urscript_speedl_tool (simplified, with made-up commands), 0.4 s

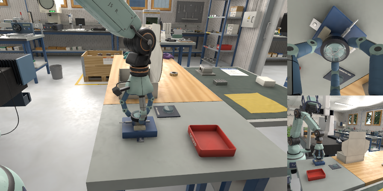R -9 312 523, 1 100 0, -24 0 97, 57, tips 0 -37 146, 31 18 146, -32 18 146. Base. Camera 376, 1 41 91, 100 -2 0

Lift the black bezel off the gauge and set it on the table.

speedl(in_tool([0.000, 0.000, -0.001, 0.00, 0.00, -0.11]), a=5)
rq_move(191)
set_thumb([0.000, 0.073, -0.032])
set_index([-0.088, -0.051, -0.051])
set_middle([0.087, -0.052, -0.049])
set_base([0.000, 0.000, 0.000])
